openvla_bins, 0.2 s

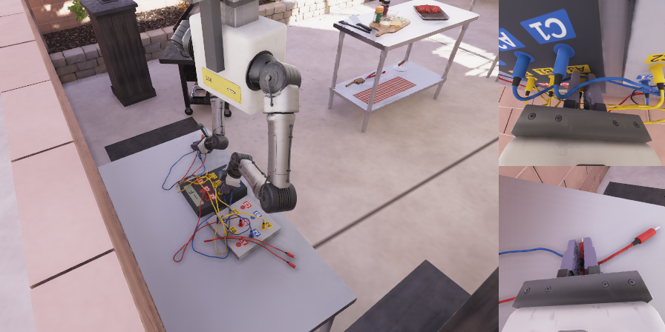R -288 -106 1786, -79 7 62, 45 -62 64, 11. L -112 100 1486, -46 69 57, 12 68 -72, 11. Base. Camera 1163, -2 -73 -68

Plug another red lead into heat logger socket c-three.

128 125 125 127 129 129 1 128 128 128 128 128 128 0 128 128 128
